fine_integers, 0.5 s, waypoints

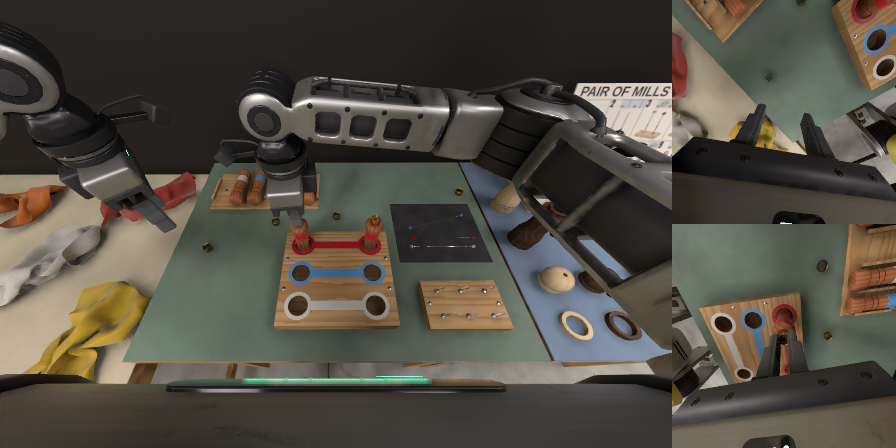R 369 75 147, 0 0 -100, 100 10 0, 12. L 339 290 195, 0 0 -100, -76 -64 0, 50. Base. Head 0 55. Camera 112 0 487, 58 0 -82, 0 -100 0
36871,7541,14700,21086,23274,25,1177,33906,29036,19505,-28472,13234,-17,4980,0,0,0,4,9585

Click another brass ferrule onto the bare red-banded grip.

36833,7514,14747,21081,23267,71,2777,33969,29065,19612,-28477,13235,-20,4980,10,3,0,1,9583
